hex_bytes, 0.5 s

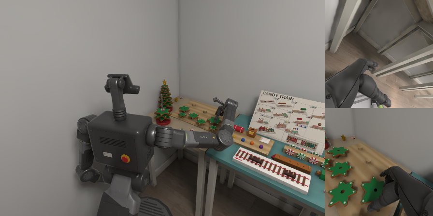R 363 753 1163, -38 91 14, 34 0 94, 64, tips 15 -6 125, 15 101 125, 7 44 74, -10 40 66, -21 39 59. L -187 1177 908, 85 23 -48, -39 -33 -86, 96, tips 15 12 123, 21 -106 124, 4 -106 125, -13 -107 122, -28 -104 102. Base. Camera 1670, -3 49 87, 100 6 0

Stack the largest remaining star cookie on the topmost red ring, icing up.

7937FF8F680080080055E800800800800800800800800800800800800800800800800800800800800800000800800800800800800800800800800800800800800800800800800
